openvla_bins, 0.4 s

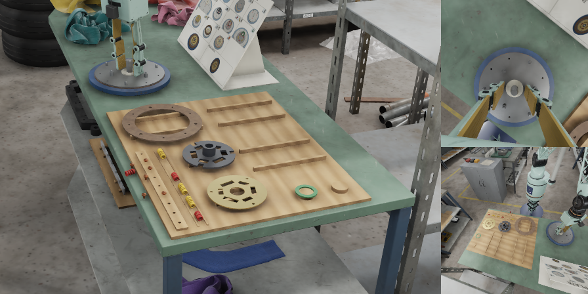R -278 -252 2156, 0 84 54, 78 34 -53, 62. Base. Camera 919, 4 -87 -50

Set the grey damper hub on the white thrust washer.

136 103 99 128 128 128 90 128 128 128
